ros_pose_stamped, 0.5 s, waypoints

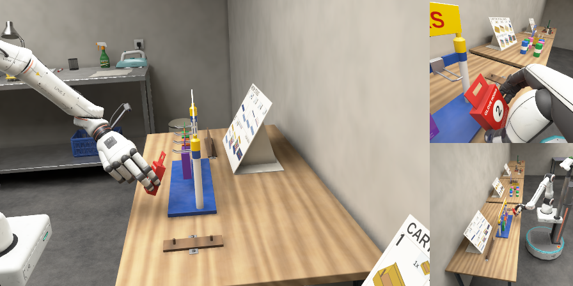R 499 190 107, 53 -1 -85, 20 -97 13, 71, tips 22 16 177, 34 108 178, 9 108 178, -14 61 79, -31 60 72. Base. Camera 605 -1061 616, 8 95 -31, 99 -10 -5
pose: {position: {x: 0.4993, y: 0.1903, z: 0.1074}, orientation: {x: 0.953, y: 0.118, z: 0.275, w: 0.037}}
gripper: {position: 0.0706}
thumb: {thumb_x: 0.0218, thumb_y: 0.0156, thumb_z: 0.1765}
index: {index_x: 0.0338, index_y: 0.1075, index_z: 0.1777}
middle: {middle_x: 0.0090, middle_y: 0.1075, middle_z: 0.1778}
ring: {ring_x: -0.0143, ring_y: 0.0612, ring_z: 0.0794}
little: {little_x: -0.0313, little_y: 0.0596, little_z: 0.0723}
base: {forward: 0.0000, left: 0.0000, turn_left: 0.000}

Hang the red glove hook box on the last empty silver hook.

pose: {position: {x: 0.5089, y: 0.2158, z: 0.1144}, orientation: {x: 0.941, y: 0.015, z: 0.339, w: 0.005}}
gripper: {position: 0.0559}
thumb: {thumb_x: 0.0216, thumb_y: 0.0265, thumb_z: 0.1764}
index: {index_x: 0.0334, index_y: 0.1022, index_z: 0.1777}
middle: {middle_x: 0.0088, middle_y: 0.1019, middle_z: 0.1767}
ring: {ring_x: -0.0145, ring_y: 0.0616, ring_z: 0.0790}
little: {little_x: -0.0302, little_y: 0.0587, little_z: 0.0728}
base: {forward: 0.0000, left: 0.0001, turn_left: 0.000}
